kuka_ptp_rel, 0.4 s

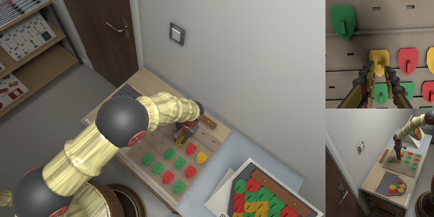R joints 9 31 29 83 -1 44 -8, 606 -97 69, -13 0 -99, 0 -100 -1, 20. Torso joints 254. Base. Camera 284 -223 1042, 36 29 -89, 65 -76 2

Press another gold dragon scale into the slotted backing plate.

PTP_REL {A1 0.06, A2 0.15, A3 -0.01, A4 -0.14, A5 -0.01, A6 -0.01, A7 -0.05}
